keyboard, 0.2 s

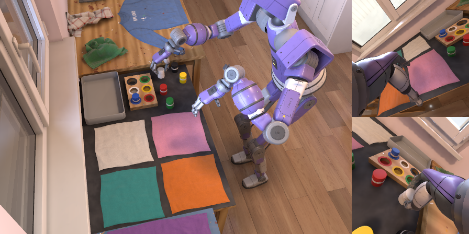R -88 1343 1403, 0 100 0, -96 0 -28, 33, tips 15 23 124, 24 70 125, 6 71 125, -10 42 58. L 131 1211 1025, 0 100 0, 96 0 28, 96, tips 15 12 123, 21 -106 124, 4 -106 125, -12 -107 122. Base. Camera 1392, 0 78 63, 100 1 0

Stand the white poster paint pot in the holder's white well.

R> a1 r28 s1 x15
